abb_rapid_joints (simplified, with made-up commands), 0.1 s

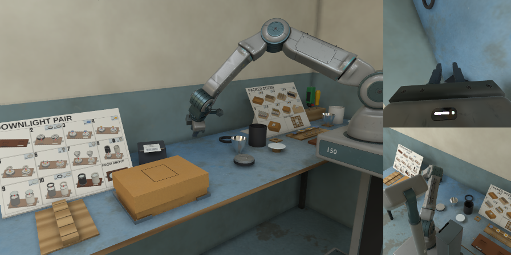R joints 65 57 31 87 91 -61 34, 409 -556 135, -26 -64 -72, 26 67 -69, 27. Torso joints 588. Base. Camera 1029 392 469, -52 -81 -27, -84 55 -3
MoveAbsJ [65.4,57.0,30.7,87.4,91.0,-60.7,34.1], v10, fine, tool0;
g_MoveTo 26.9;
Set_torso [588.2];
Set_base [0.0,0.0,0.0];

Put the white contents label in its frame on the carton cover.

MoveAbsJ [65.3,57.1,30.7,87.2,91.0,-60.8,34.1], v10, fine, tool0;
Set_base [2.7,0.0,0.0];
